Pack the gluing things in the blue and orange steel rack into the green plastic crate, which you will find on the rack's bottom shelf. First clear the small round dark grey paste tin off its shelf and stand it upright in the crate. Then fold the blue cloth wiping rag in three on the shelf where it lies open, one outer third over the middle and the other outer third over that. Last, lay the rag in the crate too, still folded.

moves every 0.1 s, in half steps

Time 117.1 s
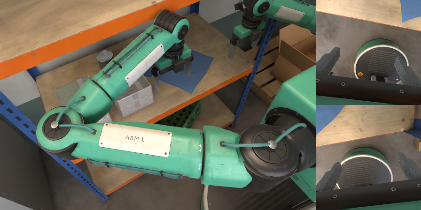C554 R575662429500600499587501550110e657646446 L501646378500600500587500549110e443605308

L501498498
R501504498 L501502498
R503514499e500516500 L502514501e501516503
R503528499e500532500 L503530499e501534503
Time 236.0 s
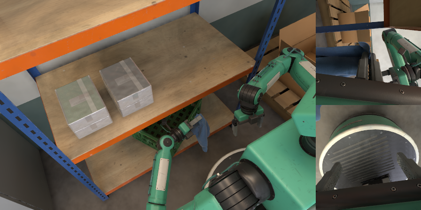C554 R586735377514597478595493531110e644699451 L532735397577502564518403482003e480753272

L431506551502472476500
L425498559501470478500
L424494564503470479500
L431498567502472480500
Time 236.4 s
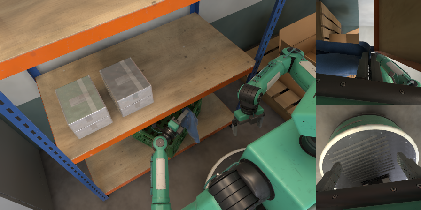C554 R586735377514597478595493531110e644699451 L516735409561489578505402482003e488759275

L444508570497476485500e507514545
L462524570490484497500e484498550
L482544575483496511500e459478562
L499558577475504521500e446466573
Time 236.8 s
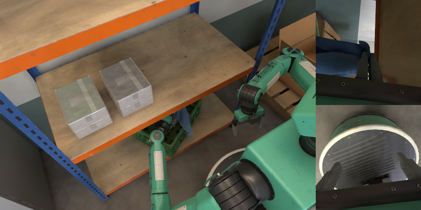C554 R586734377514597478595493531110e644699451 L508741425552492585503401489003e486759287

L510570578473506524500e448462579
L516578579472508526500e459466587
L519580579472508526500e473468592
L518578576472508526500
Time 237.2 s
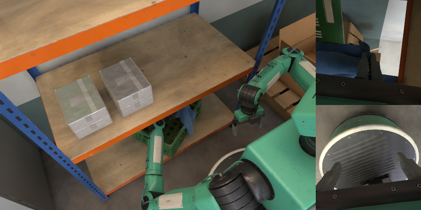C554 R586735377514597478595493531110e644699451 L510757442556518581521403508003e478753305

L514578571472508526500
L508576557471506525500
L498570533471504525500
L485562508471502525500
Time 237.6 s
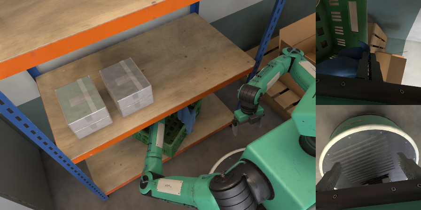C554 R586735377514597478595493531110e644699451 L511774454554544572539411526003e476746322

L476556489471502523500
L469554477471502523500
L467554468469500524500
L466554466469500524500
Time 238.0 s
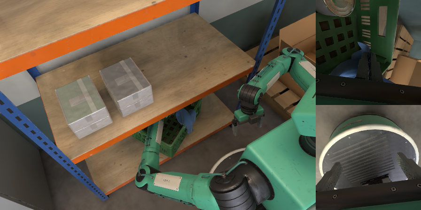C554 R586735377514597478595493531110e644699451 L506784451546564561551424541003e472741325

L465556465470500522500
L463558464471500523500
L461558463471502523500e492480519
L463556464470502522500
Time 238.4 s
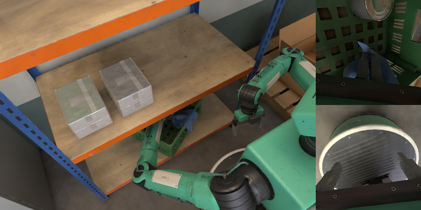C554 R586735377514597478595493531110e644699451 L497798442532585543564447556003e470737328

L461554463470500522500
L463552464471500523500
L459550462472500521500
L457548461473500520500
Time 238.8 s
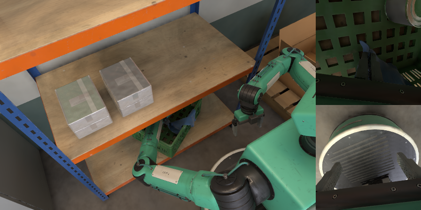C554 R586735377514597478595493531110e644699451 L488810434517596523570472565003e471735332

L457546458476500519500
L460540460477500517500
L466532466481500515500
L476520478487500511500
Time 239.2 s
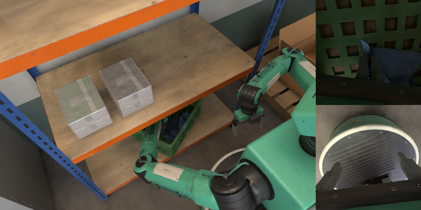C554 R586735377514597478595493531110e644699451 L480819426505600507573491568003e472735335

L488508489
hold
hold
hold
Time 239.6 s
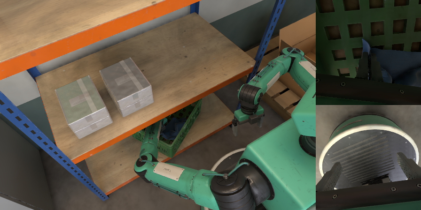C554 R586735377514597478595493531110e644699451 L478821425503600504573495569003e472735335

L500498500500500500537
hold
hold
hold
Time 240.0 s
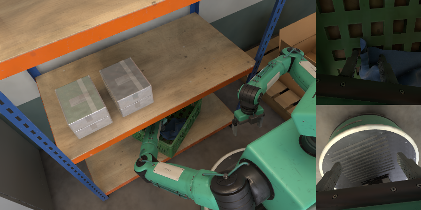C554 R586735377514597478595493531110e644699451 L478821425503600504573495569040e472735335

hold
L501484498
L501460498
L504444497e478476495
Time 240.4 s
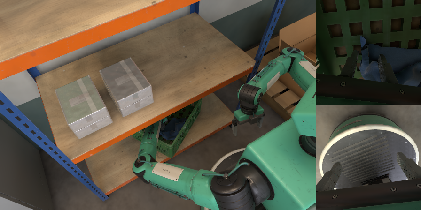C554 R586735377514597478595493531110e644699451 L478815425503600504573495569040e471733334

L509440496
L521442491499498493500
L533444486498496483500
L543448480497492476500
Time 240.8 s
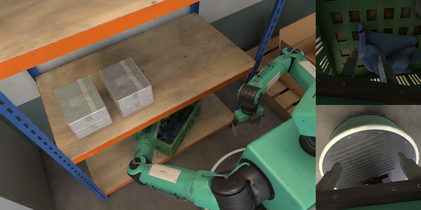C554 R586735377514597478595493531110e644699451 L483805423508600504571491570040e466729331

L552448476498490474500
L550452479499492477500
L539460483500494479500
L525476488499496486500
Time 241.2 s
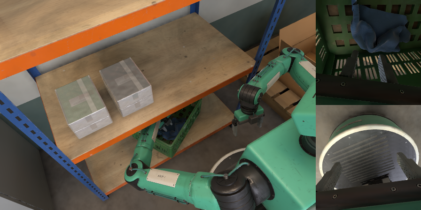C554 R586735377514597478595493531110e644699451 L493795418526596505564479574040e464730326

L510490494
hold
hold
hold
L497500501501500503503
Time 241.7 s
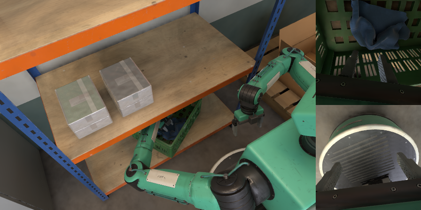C554 R586735377514597478595493531110e644699451 L493794418527596504563479575040e464730325

L486510504501502507500
L471524507500506513505
L456536510498506520500
L446542512497508523505
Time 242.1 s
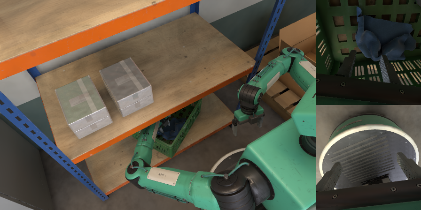C554 R586735377514597478595493531110e644699451 L486800420517599503568486572053e465730327

L446542512498508524500
L450538512498506524500
L460530510498506520500e507494524
L470520509499504515500
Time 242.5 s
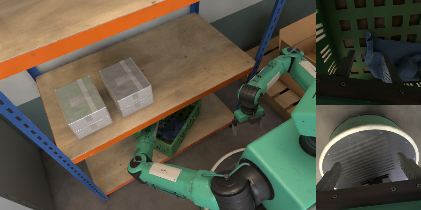C554 R586735377514597478595493531110e644699451 L477808422502600500573499569053e467729333

L482510504
L495502502501500503503
hold
hold
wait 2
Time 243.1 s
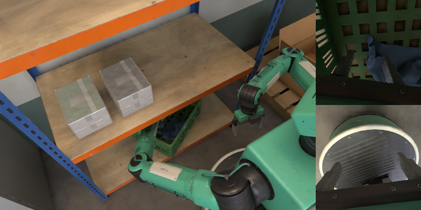C554 R586735377514597478595493531110e644699451 L475809422500600500573500569056e467729334

L504506500500498500491
L508516502500496500484
L510520503500496500500
L508516502500496500500
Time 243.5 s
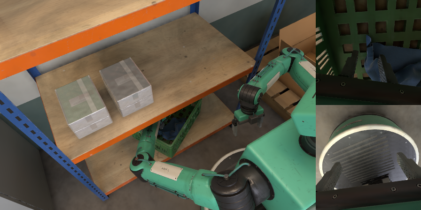C554 R586735377514597478595493531110e644699451 L476812423500600500571500571040e469730335

L504508500
hold
hold
L497506501500494500500
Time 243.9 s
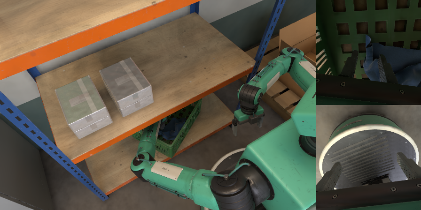C554 R586735377514597478595493531110e644699451 L477813423500600500570500571040e469731335

L496512503500486500500
L495518504500482500500
L495516504500482500500
L494514503500484500500
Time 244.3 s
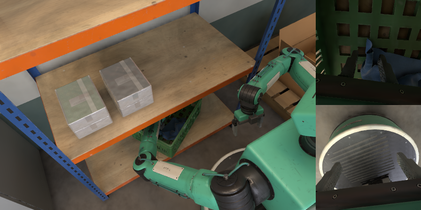C554 R586735377514597478595493531110e644699451 L476817424500600500560500580040e471733336

L496510503502488501500
hold
L500500500500498500500
hold
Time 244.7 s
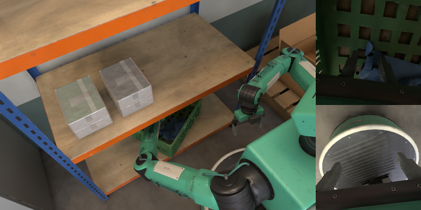C554 R586735377514597478595493531110e644699451 L475819424500600500557500582040e472734337

L500498500500500500460
hold
hold
hold
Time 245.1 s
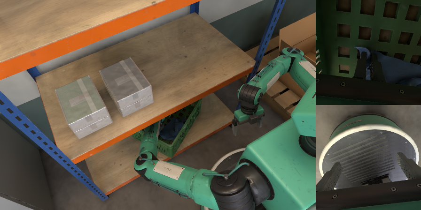C554 R586735377514597478595493531110e644699451 L475819424500600500557500582008e472734337

hold
hold
hold
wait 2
L507472499
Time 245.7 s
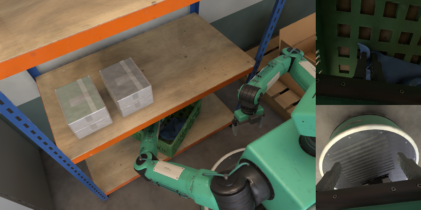C554 R586735377514597478595493531110e644699451 L475819424500600500557500582008e472734337

L514446499
L517432498
L518434496
L521438495503500499500e479480489
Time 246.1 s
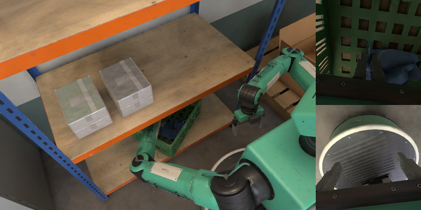C554 R586735377514597478595493531110e644699451 L479806424500600500557500582008e468730334

L520446493509502496500e477482480
L521454495518506492500
L519460499525510488500
L521460500531510485500
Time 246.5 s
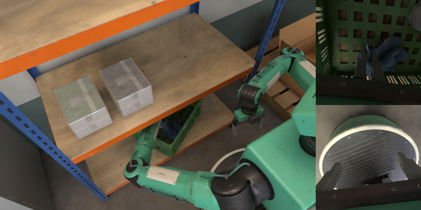C554 R586735377514597478595493531110e644699451 L483797423505599512560487579008e463728327

L524458497534510484500
L525456495533512486500
L525456495533512486500
L525454495533510486500
